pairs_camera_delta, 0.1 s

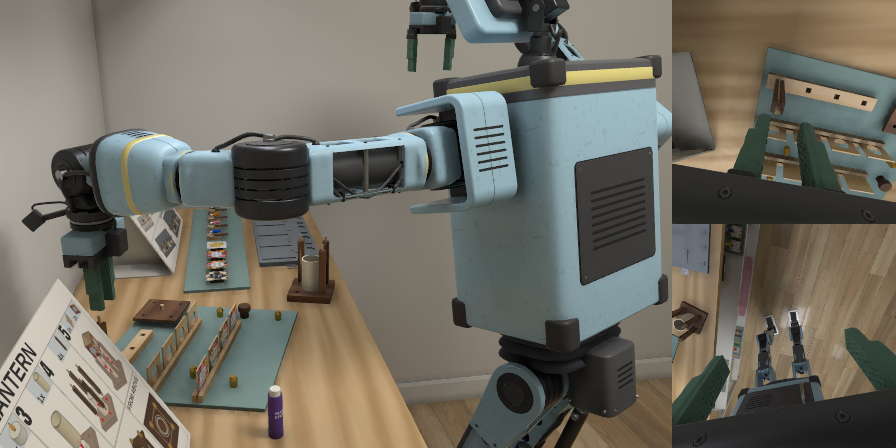R 228 -382 1439, -2 95 32, 80 -18 57, 110. L -369 116 941, -1 95 33, 9 -32 94, 27. Base. Camera 578, 1 -95 -31

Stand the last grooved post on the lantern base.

R: position x=+0 y=+0 z=+1 | L: position x=-6 y=+9 z=-4 rotation rx=-0.3 ry=-0.1 rz=+0.3 | base forward=+0 left=+0 turn_left=+0.0
